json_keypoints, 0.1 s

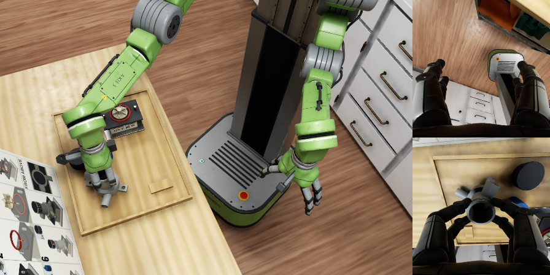R 660 -56 97, 0 0 -100, -43 -90 0, 32, tips 19 -24 145, 18 24 146, -18 24 146, -18 -26 146. L 365 343 147, 0 0 -100, 0 -100 0, 126, tips 18 74 147, 18 -74 147, -18 -74 147, -18 74 147. Base. Camera 889 462 1114, -42 -33 -84, -68 73 5
{"right": {"points": [660.2, -55.7, 217.4, 670.9, -32.1, 97.4, 648.6, -78.9, 97.4], "thumb": [18.8, -24.1, 145.5], "index": [18.4, 23.7, 145.7], "middle": [-18.4, 24.4, 145.7], "ring": [-18.4, -25.6, 146.0]}, "left": {"points": [365.6, 342.4, 267.0, 365.4, 269.5, 146.9, 365.5, 415.6, 147.0], "thumb": [18.4, 74.0, 146.6], "index": [18.4, -74.1, 146.5], "middle": [-18.4, -74.1, 146.5], "ring": [-18.4, 74.1, 146.5]}, "base": [0.0, 0.0, 0.000]}

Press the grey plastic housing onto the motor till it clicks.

{"right": {"points": [657.5, -58.2, 252.4, 664.0, -41.3, 132.4, 649.8, -74.8, 132.4], "thumb": [18.8, -7.1, 139.5], "index": [18.4, -2.3, 135.7], "middle": [-18.4, -2.6, 135.7], "ring": [-18.4, 3.4, 135.0]}, "left": {"points": [365.5, 342.5, 267.0, 365.2, 269.5, 147.0, 365.4, 415.6, 147.1]}, "base": [-0.1, 0.0, 0.000]}
